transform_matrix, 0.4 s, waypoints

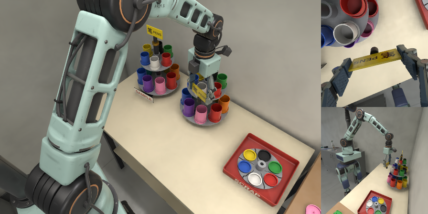R 541 155 266, 0 0 -100, -4 -100 0, 88. Base. Camera 114 -249 905, 33 53 -78, 81 -58 -6
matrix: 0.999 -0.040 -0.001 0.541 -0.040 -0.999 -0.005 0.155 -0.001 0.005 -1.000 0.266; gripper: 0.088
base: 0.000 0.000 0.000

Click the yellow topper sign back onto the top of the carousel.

matrix: 0.999 -0.046 0.000 0.605 -0.046 -0.999 -0.004 0.194 0.000 0.004 -1.000 0.342; gripper: 0.077
